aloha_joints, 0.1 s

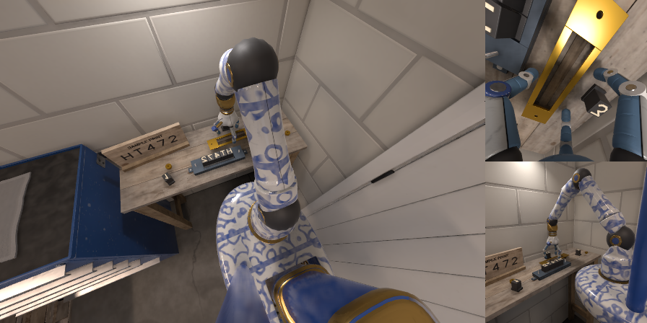R joints -2 32 -2 105 1 43 -4, 514 1 39, -1 -1 -100, 100 5 -1, 96, tips 0 -56 147, 48 28 147, -48 28 147. Torso joints 541. Base. Camera 1 128 687, 45 -17 -88, -36 -93 0
[-0.030, 0.565, -0.032, 1.841, 0.017, 0.742, -0.064, 0.67, 0.000, -0.056, 0.147, 0.048, 0.028, 0.147, -0.048, 0.028, 0.147, 0.541, 0.000, 0.000, 0.000]

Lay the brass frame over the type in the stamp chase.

[-0.027, 0.589, -0.031, 1.850, 0.018, 0.706, -0.067, 0.67, 0.000, -0.056, 0.147, 0.049, 0.028, 0.147, -0.048, 0.028, 0.147, 0.541, 0.000, 0.000, 0.000]
